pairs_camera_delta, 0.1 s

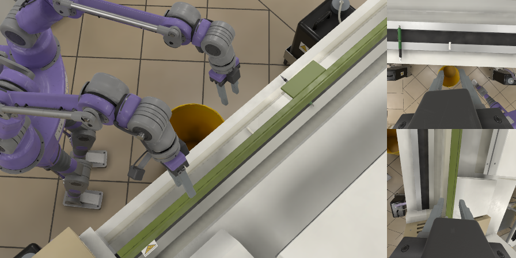R -20 130 1274, 27 62 73, 61 48 -63, 36. L 102 -94 1582, 18 52 83, -65 70 -30, 36. Camera 2540, -1 -38 -92

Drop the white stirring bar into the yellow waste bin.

R: position x=+0 y=-1 z=+0 rotation rx=+0.0 ry=+0.1 rz=+0.0 | L: position x=+32 y=+32 z=+21 rotation rx=-1.2 ry=+3.3 rz=+3.5
